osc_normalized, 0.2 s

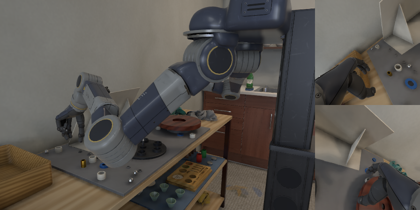R 560 -340 139, 0 0 -100, 94 -34 0, 74, tips 15 2 125, 23 91 125, 6 92 125, -10 40 66, -21 39 60. L 579 230 162, -1 0 -100, -100 0 1, 50, tips 15 -13 124, 23 -79 126, 6 -77 125, -10 -40 66, -21 -39 60. Base. Camera -110 762 455, 51 -84 -20, -85 -52 1

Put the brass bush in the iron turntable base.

[0.001, -0.002, -0.002, 0.000, 0.000, 0.000, -0.55, 0.000, 0.000, 0.000, 0.000, 0.000, 0.000, 0.000, 0.000, 0.000, 0.000, 0.000, 0.000, 0.000, 0.000, 0.000, 0.050, -0.133, -0.148, 0.000, 0.000, 0.000, 0.13, 0.000, -0.016, 0.000, 0.000, 0.020, 0.000, 0.000, 0.017, 0.000, 0.000, 0.000, 0.000, 0.000, 0.000, 0.000, 0.000, 0.000, 0.000]
